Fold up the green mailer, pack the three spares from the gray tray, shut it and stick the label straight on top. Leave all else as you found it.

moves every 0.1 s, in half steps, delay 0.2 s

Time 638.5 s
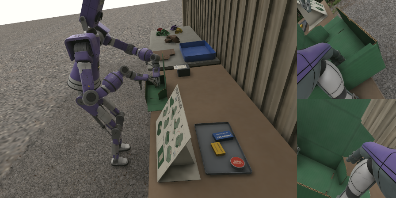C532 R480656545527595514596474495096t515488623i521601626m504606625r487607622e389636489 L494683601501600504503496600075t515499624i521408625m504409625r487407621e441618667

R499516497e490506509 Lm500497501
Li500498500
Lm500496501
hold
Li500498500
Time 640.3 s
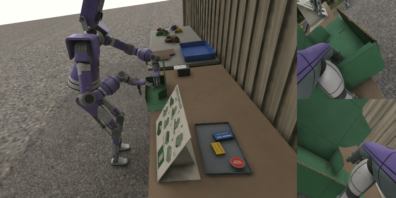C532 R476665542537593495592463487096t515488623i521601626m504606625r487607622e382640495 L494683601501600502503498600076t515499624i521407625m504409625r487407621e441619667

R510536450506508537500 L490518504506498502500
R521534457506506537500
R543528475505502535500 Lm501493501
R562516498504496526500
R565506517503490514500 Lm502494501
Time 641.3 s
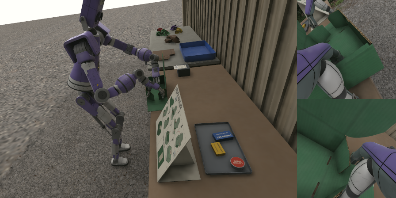C532 R492675540499600500600501490096t514489623i521599626m504604625r488604622e406639497 L493683602502600502501498600077t515499624i521407625m503407625r487407621e439619669

R500500572501490498500t503501501i501506498 L491518501m503495502
R499500574i501507498
R498500575500498500500t507499500i502508497
R499500565t505495499m501504500r500503500
R498500534t503494498i500502499m501505500
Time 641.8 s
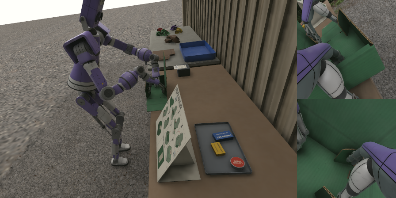C532 R492675555500600500600500499094t513493624i521601626m503603625r488604622e412641507 L493683602502600502500498600076t515499624i521407625m504408625r487407621e439619669

R501500509t502494498
Rt501496499m500503500
Rt500496499m500503499 Lm502495501
Rt500496499m500502499
Rt499495498
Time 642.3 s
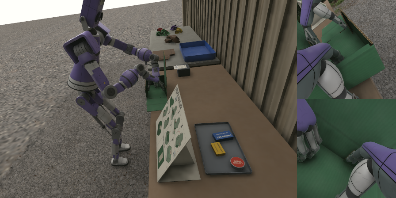C532 R492675564500600500600500499096t517489623i521602625m504607626r487607622e414643513 L493683602502600502500498600077t515499624i521407625m504407625r487407621e439619669

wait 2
Rt498495498m500501500
hold
Lm502496502
Rt498494498
Rm499500500
hold
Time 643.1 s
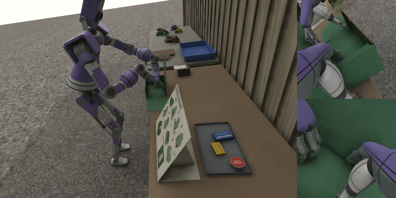C532 R492675564500600500600500499096t516489623i521602625m504607625r487607622e414643513 L493683602502600502500498600077t515499624i521407625m504407625r487407621e439619669

hold
R499486497501498498500t498495498
R501446492501496494500m500500499
R496422479499494487500t499502501i500498500m501495500r500495500
R483432458502492481500t501506502i500497500
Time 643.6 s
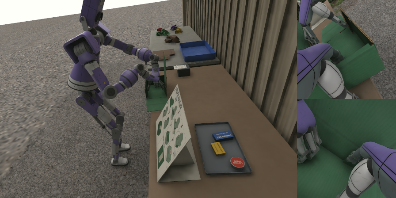C532 R492673564501600500600499500096t514487623i521602625m503607625r487607622e414643513 L493683602502600502500498600077t515499624i521408625m504407625r487407621e439619669

R468460436500490478500m500494500r500495500e446484414
R459480417502488475500i500502499m500495500r500495500
R455492411502488475500t500505500i500504498m500495500r500495500
R450498407503488473500 Lm501496502
R453502412503490473500t500508500i500509498m500495500r500495500
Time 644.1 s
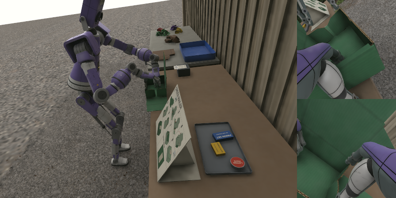C532 R486660549520598502598480508089t515492624i521595627m504599625r488599622e405639497 L493683602502600502500498600076t515499624i521408625m504407625r487407621e439619669

R448514417504490471500t500505500m500495500r500495500
R446532427505490472500t500505500m500495500r500495500
R442554436506492470500t500505500m500496500r500496500
R442568443507492468500t500505500i500499500m500499500r499500500
R438576445505494467500t500501500i500501500m500499500r500499500
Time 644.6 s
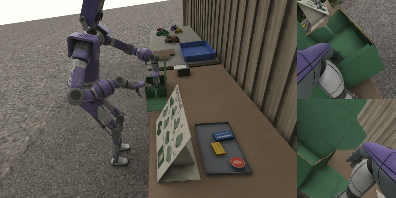C532 R473663528544589509588455516080t515502624i521601626m504592625r488592622e375623475 L493683602502600502501498600076t515499624i521408625m504408625r487407621e439619669

R436582442505494467500t500501500i500497500m500499500r500499500
R435584444507494468500t500499500i501494499
R447586456507496473500r500499500
R473594477504498480500i500496498
R502592496503500488500t500504500i500505499m500498500
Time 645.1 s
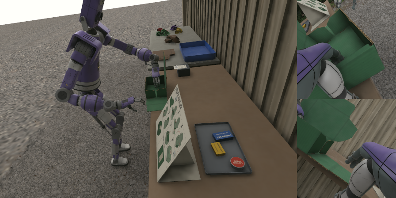C532 R458682514567573517570431518072t515504624i521593627m504590625r487590622e345630501 L493683602502600502501498600076t515499624i521408625m504407625r487407621e439619669

R521578502t500512500i500500501m500496500 Lm502496501
R523556501t500499500i500499500m499500500
R515528500500500500500t500496500i500494500m500502500
R506510501m500502500
hold
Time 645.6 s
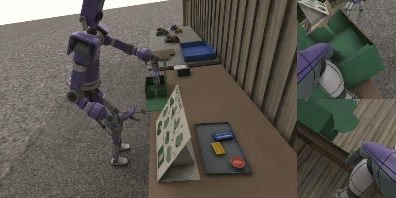C532 R459700513572567518565426516064t515511625i521593626m504587625r487590622e355642515 L493683602502600502501498600077t515499624i521408625m504407625r487407621e439619669

hold
R526500500
R549498503499502502500
R545482502
R522464500
R509444499499500502500 Lm502496502
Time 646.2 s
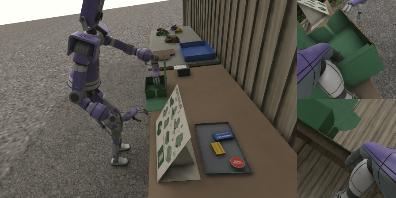C532 R465701513572567518565426516069t515505625i521589626m504589625r487590622e360643514 L493683602502600502500498600077t515499624i521408625m504407625r487407621e439619669

R506432502499500506500m500501500
R509424510499500508500
R510424517499500508500
R510426528498500510500 Lm502497502
R508428538497500512500
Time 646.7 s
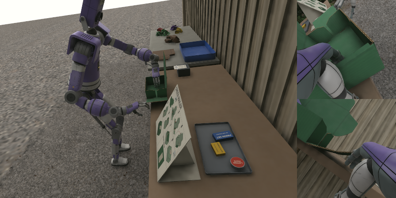C532 R468687514570570517568428516069t515505625i521589626m504588625r487590622e354638507 L493683602502600502500498600077t515499624i521408625m504407625r487407621e439619669

R506434546496498514500m499502500
R507436551496494516500
R507440555495488522500i500502499m500500499 Lm502498502
R508444558493480527500m500499500
R510458552489468526500
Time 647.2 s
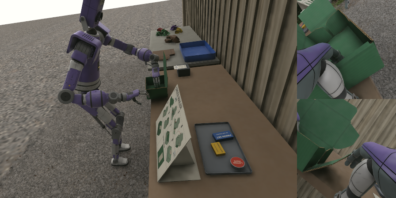C532 R469669524561578516575437519069t515505625i521588626m504590625r487590622e354627488 L493683602502600502500498600077t515499624i521408625m504406625r487407621e439619669

R514470543488460523500i500502500 Lm502499501
R517478531490460518500
R518482523491462516500
R519486521492464514500i501501500e577450483
R522490520493466512500e568464494
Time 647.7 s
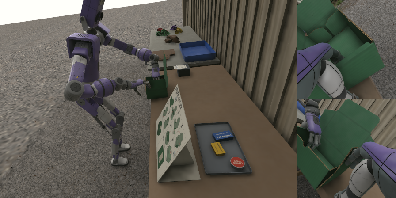C532 R471659537539590522577456545070t515505625i521589625m504589625r487590622e385605463 L493683602502600502500498600077t515499624i521408625m504407625r487407621e439619669

R523492523493466510500e565472500
R526494522492464508500t500501500i501501500m500499500r500499500e569476506 Lm502499502
R529500528490460509500e574486514 Lm502499502
R534504532487458510500t500502500i500502500m500498500r500497500
R536510537485454511500t500504500i500499500r500498500
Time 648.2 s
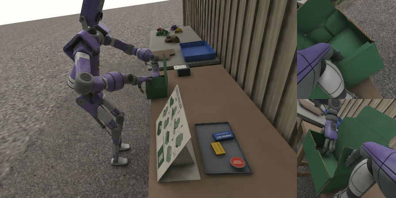C532 R476657542522595524563468570067t515505625i521586625m504589625r487590622e403596461 L493683602502600502500498600077t515499624i521408625m504407625r487407621e439619669

R538518538485452511500t500501500i500502500
R540528534481452509500i500504500 Lm503499502
R540538528479452508500t500502500i500502500m500497500r500497500
R533550519478458506500t500504500i500498500m500499500 Lm503500502
R524554510481466503500t500510500i500493500m500498500
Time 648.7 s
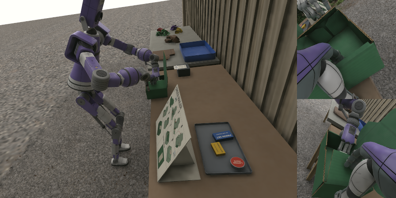C532 R484660549506599516532483593063t515507625i521584625m504587625r487588622e423599471 L493683602502600502500498600077t515499624i521408625m504407625r487407621e439619669

R511536505488480502500t501516499i500491500m500497500
R504514502t500498500i500502500m500499500
Ri500506500 Lm502500501
Rt499490500i500507500
Rt500496500i500503500m501500501
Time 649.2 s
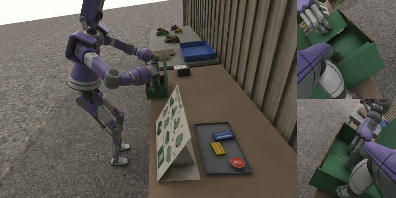C532 R489669552500600504507496600048t516518624i521579625m504584625r488585622e435604482 L493683602502600502500498600077t515499624i521408625m504407625r487407621e439619669

R503506499497500501500t500505500i500495500r500495500
R505514498496498500500t500505500i500493500
R508520497496496500500t500505500i500495500r500495500 Lm502501502
R510520496497494501500t500504500i501500500m499500500r500495500
R510520496497494501500i500501500
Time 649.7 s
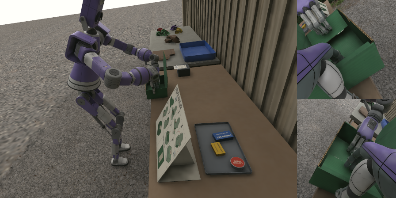C532 R490670551500600503507497600055t515513625i521581625m505585626r488581622e435604482 L493683602502600502500498600077t515499624i521408625m504407625r487407621e439619669

R510520496496494500500t500501500i500498500m500499500r500499500
R510520496495496496500t500505499i499495500m500497499r500499500
R510518496498498488500
R509518495499498482500t500506499i500494499m500497499
R509516495499498478500i500494500m500497500r500499500e488500486
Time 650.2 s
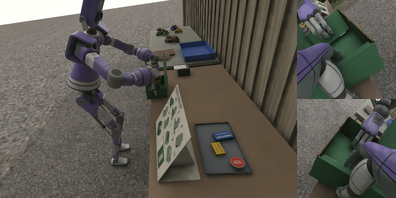C532 R492675550500600501501499600050t515517625i521581625m504584626r488578622e437606486 L493683602502600502500498600076t515499624i521408625m504407625r487407621e439619669

R509516495500498478500t500503500m500497500
R509516495500498478500t500503500i500495500m500497500r500499500
R509514495500500478500t500503500i500495499m500497500
R509508495499500478500t500503499i500495499m500497500r500499500
R508504497499500476500t500504499i500495499m500497500r500499500
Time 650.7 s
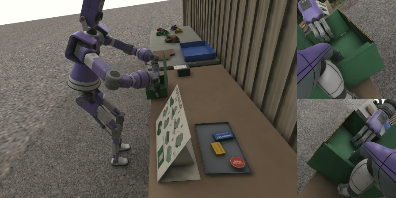C532 R495679549518598501499500600038t515524624i521575625m504579625r488577622e434607483 L493683602502600502500498600076t515499624i521408625m504407625r487407621e439619669

R509500495499500476500t500504499i499494499r500499500
R507500494500500478500t500504500m500498500r500498500
R507500494500500485500t500505500i499493500m500498500 Lm502501501
R506500496499500491500t500505499i500492499m500497500r500498500
R506500496500500496500t501506499i500490499m500497500r500498500 Lm502502501
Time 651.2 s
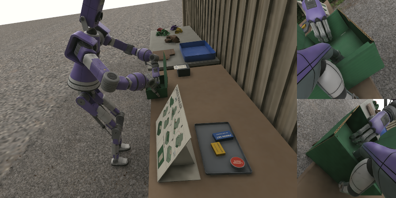C532 R497679549536593500499500600030t515529623i521573625m504575625r488576622e430608480 L493683602502600502500498600077t515499624i521408625m504407625r487407621e439619669

R504500495500500496500t501507498i500488498m500496499
R504500495t500508498i499487498r500498500
Rt500509497i499487497m500496499r500498499
R505500498499502497500t500510497i499486497r500497499
Rt500511497m500496500
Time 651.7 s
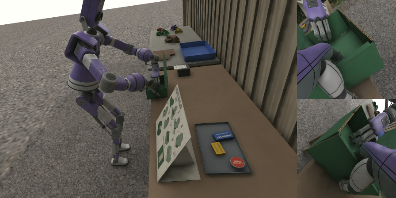C532 R498679548543590501499500600023t516533622i521572625m504571624r488572622e428608479 L493683602502600502500498600077t515499624i521408625m504407625r487407621e439619669

R506498496500500496500t500513496i499485497
Rt500514495i499484496m500496499r500499500
Rt500515494i499483496m500495498r500499500 Lm503503502
R505498498499502497500t501516494i499482496m500494498r500499500
R505498498500502496500t501517493i499481495r500498500
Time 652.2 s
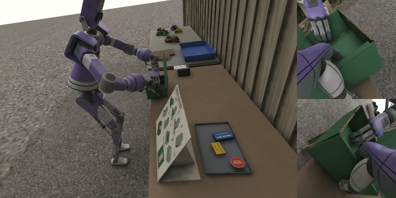C532 R498679548545589501498500600022t516534623i521572626m504570625r488570621e428608479 L493683602502600502500498600077t515499624i521408625m504407625r487407621e439619669

Rt501518493
Rt501520493i499481495
Rt501521492i499480495m500494499r500498500
Rt501523491i499479494m500493498
Rt501524490i499478494m500492498r500498500
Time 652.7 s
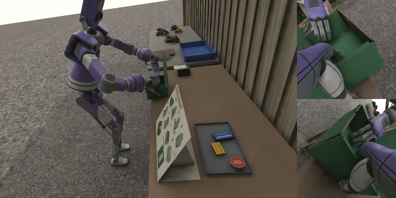C532 R498679548547588501499500600021t516534623i521571626m504569625r488567621e427609478 L493683602502600502500498600077t515499624i521408625m504407625r487407621e439619669

R505498498t502525489i499478493r500498500
R504496500t502526488m501493498r500498500
Rt502526488i499480493m501493498r500497500
R503492503t502526487
Rt502524488i498484494m500494498r500497499
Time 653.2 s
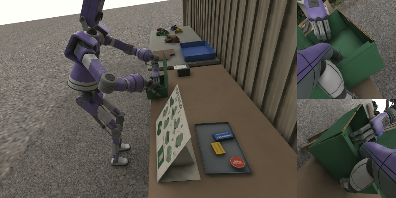C532 R498679547547588500499500600010t516538622i522563625m504564624r488565621e427608478 L493683602502600502500498600076t515499624i521408625m504408625r487407621e440619669

Rt502525487i498483494m500494498r500497499
Rt502526487i499482494 Lm501500502
R505494504t503527486i500482493m500493498
Rt503528486i499481493r500498500
Rt503528485i498481492m500492497 Lt500499500i500501500m501501501r500501500
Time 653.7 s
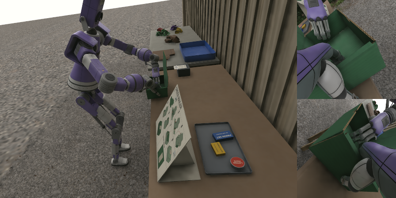C532 R498679547547588500499501600004t516541622i522560625m505561624r488562620e427608478 L493683602502600502501498600076t515499624i521408625m505409625r487407621e439619669

R503498503503500499500 L491510505507500503500t500493500i500506500m500507500r500507500
R503504503504498500500 L490496504507498503500t500488500i500512500m500512500r500512500
R503510499506496501500r500496499 L490490504506498502500t500488500i500512500m500512500r500512500
R501514498506496501500 Lt500489500i500512500m500512500r500512500
R500518496506498501500 L498498504t500490500i500512500m500512500r500512500
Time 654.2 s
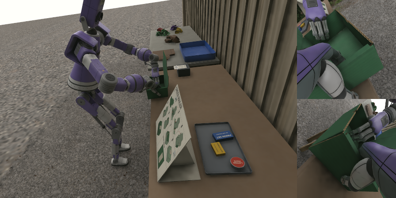C532 R499679548547588502498498600003t516542622i521560625m504561624r488562621e427609478 L492682602500600504499496600058t515490624i521416625m504418625r487416621e439619670

R500524496506498501500 L500502504499500502500t500491500i500512500m500512500r500512500
R500530496504498502500 Lt500491500i500512500m500512500r500512500
R498534495503498503500i499479491 L503502503t500490500i500512500m500511500r500512500
R498540495 Lt500496500i500506500m500505500r500505500
R500544496501498503500 L504502502498500499500t500499500i500501500m500501500r500505500
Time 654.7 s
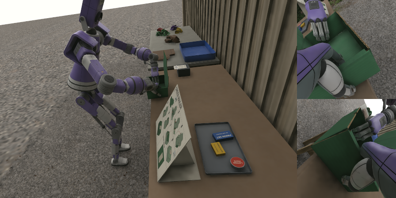C532 R499680548548587509495492600003t514543621i521560625m504561624r487562621e426611479 L491681603500600504499496600026t515477625i521435626m504436625r487435622e439618671

R500542496 L504502502t501493498i500503499m500500499r500504500
R500542496 L504502502t501485495i500507497m500503498
L506500502t502481494i499509496m500504498
L504500500497500501500
L503500497t501484496i500505499m500504499r500502500
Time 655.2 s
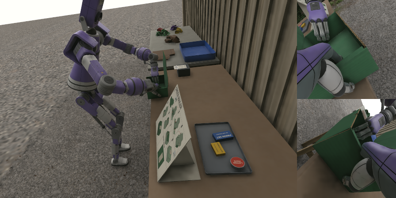C532 R499681548548587512495490599003t513543621i519560625m504561624r487562621e425613479 L491681604500600504499496600012t515470623i521444624m504441624r487443622e438618671

L503500497t501486496
Lt501486496i500506499m500503500r500503500
L503500497497500501500t501485496i499508498m500503500r500503500
Lt501484495m500503500r500503500
L504500500i500509497m500504499r501503499
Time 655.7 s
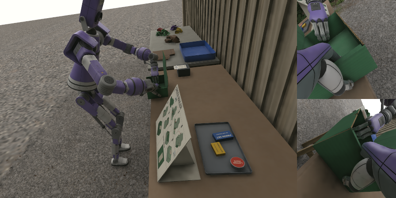C532 R499681548547587512495490599003t512543621i519560625m504561624r487562621e425613479 L491681605500600502499498600005t515466623i521447624m504445623r487446622e438618672

L504500500498500499500t501487496i500506498m500503500r501503499
Lt501490497i500505498m500501499
L504502502t501493498i500503499m500501500r500502499
L505502504499500502500t501496499i500502499m501500500
Lt500498500i500501500r500501499
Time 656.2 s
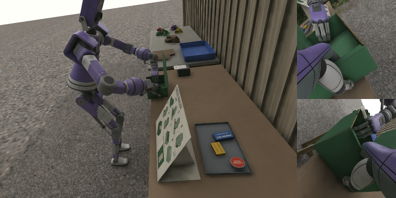C532 R499681548547587512495490599003t512543621i519560625m504561624r487562621e425613479 L491681605501600501499499600005t515467624i521447624m504446624r488447622e437618672

Lt500499500i500501500
L504502502500500500500t500499500m499500500r500501500
hold
Lt500501500i500501500r500501500
R500536496 L506504502t501495499i499505498m500502499r501502499
R499530497e504506506 L505504504t501488496i499507497m501503498r501504498
R501524498499500502500e503504503 L507504505500498500500t501482494i499510496m501505498r501505498
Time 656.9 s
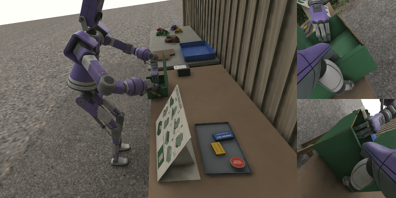C532 R499681548547587512495490599003t512543621i519560625m504561624r487562621e425613480 L491681606500600500499500600008t515468624i521445625m503445625r487445623e437618673

R501518498 L506504507t501484494
R501512498 L508502508t501484494i500511496m500506498
R501506498 L512504507502498501500m500507498e504492500
R513504499500500500500 L527504507i499512495m500507497e516492487
R531504498501504498500 L545504506502500501500e527494472
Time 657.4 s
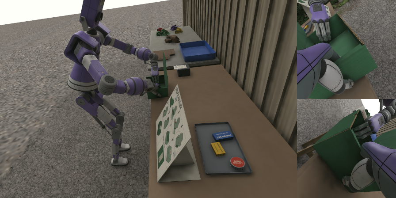C532 R499681548547588512495490599003t513543621i519560625m504561624r487562621e426612479 L492681606500600499499501600004t516464623i521445625m504445625r487445623e437619673

R545504497501506498500 L559504505500504500500e535494458
R552504496500506500500 L561504504500504500500t502483494i499510496
R554504495500506500500 L562504503500504500500
R553504494500506500500 L559504504502504501500
R539504495498506499500 L547504503
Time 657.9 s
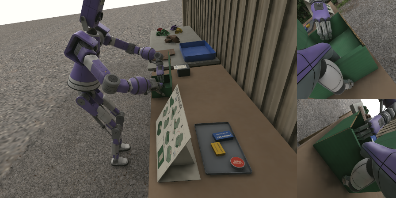C532 R509681548547587511498489599003t513543621i519561625m504562624r487562621e430613483 L504681606500600499501501600004t515465623i520446625m504445625r487445623e444617665

R519504495 L523504503
L507504505501500498500
L500504504
hold
Rt505526486m500491496r501495498 L500504504502498501500 B504500500
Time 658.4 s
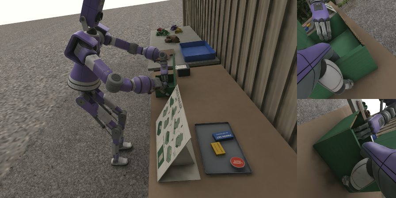C532 R515681548548587509500490599003t513543621i519561625m504562624r487562621e434614488 L511681606500600499504501600004t515465623i520446625m504445625r487445623e450615656

B515500500
R503504497 B529499500
B543498500
B554497500
B561497500
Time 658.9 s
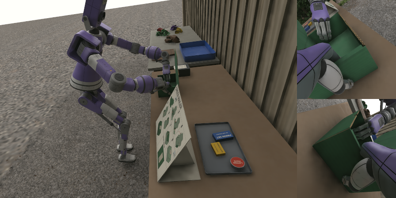C532 R522681547548587509500490599003t513543621i519561625m504562624r488562621e439614488 L519681606501600500504500600004t515465623i520446625m504445625r487445623e456615656

B564498500
B561498500
B556498500
B545498500
B534498500
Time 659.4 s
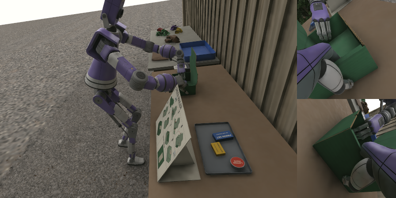C532 R555681545548587509500490599003t513543621i519561625m504562624r488562621e470614485 L551681603500600500504500600004t515465623i520446625m504446625r487445622e486615654

B520499500
hold
hold
hold
hold
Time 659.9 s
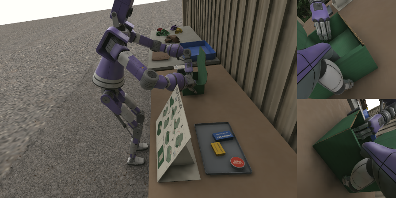C532 R567681544548587509500490599003t513543621i519561625m504562624r488562621e486614484 L563681602500600500504500600004t515465623i520446625m504446625r487445622e502615652

hold
hold
hold
R500498500500500500500t503521490i501482493m501492497r500496499 L501498503500500500500t502487496i500508497m501505498
Rt501508497i501493498m500497499r500499500 Lt501495499i500503499m500502499r500502499
Rt500499500i500501500m500501500r500501500 L500496504t500501500i500499500m500499500r500499500
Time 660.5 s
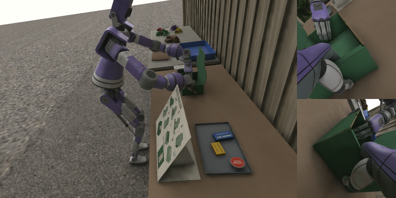C532 R566681544548587509500490599003t513543621i519561625m504562624r488562621e485614484 L562681602500600500504500600004t515465623i520446625m504446625r487445622e501615652

R501498498i499501500r500501500 L500496504500500500500r500498500
R499496497t500499500i499501500m500502500r500502500 L500496504t500502500i500498500m500498500r500498500
R498494499m500500499r500500499 L500494504t500499500i500501500m500501500r500501500
R497488501499500502500t500497500i500502499m500502499r500503499 L499488506t500502500i500499500m500498500r500498500
R495476502498502506500t501487502i501508499m500509500r500507499 L498478506t500508500i500490499m500490499r500487500
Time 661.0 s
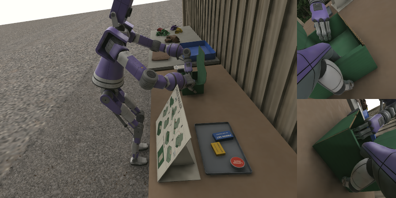C532 R566680544548587509500490599008t513541621i519563626m504564625r487565622e485614484 L563680603500600500504500600009t515467624i520443625m504443625r487443623e501614653

R488450503493502512500t501480502i502515499m500514500r500513500 L496450505t500514500i500481499m500482499r500482498
R479426508490502519500t501481502i502516499m500514500r500512501 L491422501t500516501i500478499m500484500r501482498
R476410511488504523500t501487501i501507500m500506500r500506501 L490408502t500510500i500488500m500489500
R475412507490508524500i501500501m500500501r500501500e519438482 L485414509t500501500i500501500m501500500r501500500
R477420483500522515500i500497501e492446464 L472422534499484502500t500502500i500500501m500497500r500498500
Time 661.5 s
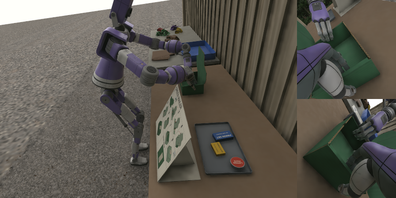C532 R563668545539592503503495600044t514521624i520580625m504579625r487578622e487606480 L561668604501600500504500600043t515482624i521422625m504425625r488424621e501611659

R476434459512536507500 L455438559499468502500t500508500i500494500m500492500r499493500
R472438444516544503500i500499500m500499500 L444446574500460500500e427470606
R473438445517546501500 L444446576500460500500
R476438444517546501500 L444446576499458502500
R476438444519546502500 L446444575499458502500t500501500i500499500m500499500r500499500
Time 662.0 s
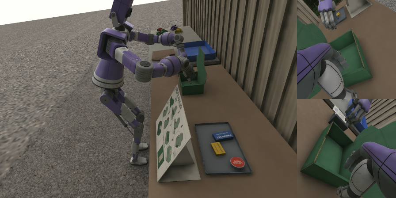C532 R556649537531595499529492595046t515517624i521578626m504578625r487578621e482594470 L552650617501600500482500598058t515490624i521417625m504417625r487416621e491605678

R474440443516546503500 L448446571499460502500t500506500i500493500m500494500r500493500
R475440441517548501500 L452446571499458502500
R472446438517548501500 L463448560499454502500
R469452435517546501500 L476448551499452502500
R470454433516546503500 L482448547500450500500
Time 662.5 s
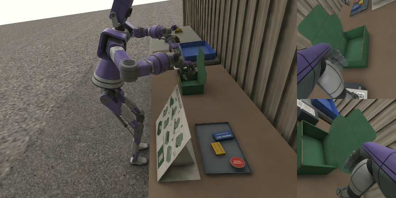C532 R550633522531595501565478573046t515517624i521578626m504578625r487578621e464585458 L539635636500600500447500585070t515495624i521410625m504411625r487410621e469591698

R468456432516546503500 L485446546500450500500
R468454432517546501500 L484446548500450500500
R468454432517546501500 L486450544499454502500
R468454432517548501500 L491470527500470500500
R471458435516544503500 L496490509500488500500
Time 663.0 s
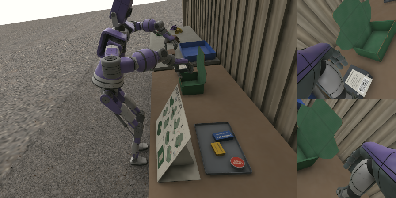C532 R541621505531595503588471536046t515517624i521578626m504578625r487578621e445576453 L534622648501600500415500553071t515496624i521409625m504410625r487409621e454576704

R482474460510528502500
hold
R500500500
L502500501
hold
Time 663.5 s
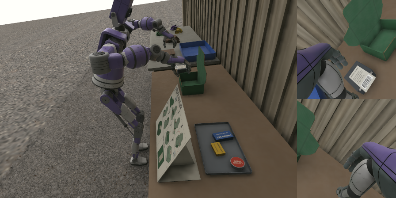C532 R536614494530595503595469510046t515517624i521578626m504578625r487578621e433569452 L533619650500600500411500545071t515496624i521409625m504410625r487409621e450572704

hold
L498500499
R499500502
hold
R498500499
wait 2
